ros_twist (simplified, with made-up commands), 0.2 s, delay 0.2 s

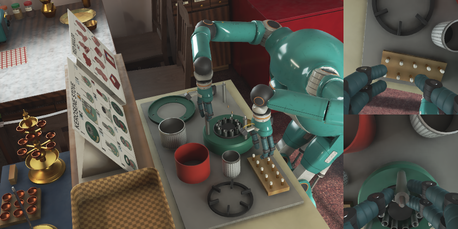R 503 70 172, 0 0 -100, 5 -100 0, 15, tips 0 -17 146, 12 16 147, -12 13 147. L 400 370 200, -1 0 -100, 14 -99 0, 35, tips 0 27 145, 12 -26 146, -12 -26 147. Base. Camera 892 1426 1245, -14 -79 -60, -96 26 -11

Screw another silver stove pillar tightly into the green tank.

right_twist: {linear: {x: 0.001, y: -0.003, z: 0.001}, angular: {x: 0.00, y: 0.00, z: 2.02}}
right_gripper: {position: 0.027}
right_thumb: {thumb_x: 0.000, thumb_y: 0.000, thumb_z: 0.000}
right_index: {index_x: 0.000, index_y: 0.000, index_z: 0.000}
right_middle: {middle_x: 0.000, middle_y: -0.009, middle_z: 0.000}
left_twist: {linear: {x: 0.000, y: 0.000, z: 0.000}, angular: {x: 0.00, y: 0.00, z: 0.00}}
left_gripper: {position: 0.035}
left_thumb: {thumb_x: 0.000, thumb_y: 0.000, thumb_z: 0.000}
left_index: {index_x: 0.000, index_y: 0.000, index_z: 0.000}
left_middle: {middle_x: 0.000, middle_y: 0.000, middle_z: 0.000}
cmd_vel: {linear: {x: 0.000, y: 0.000}, angular: {z: 0.00}}
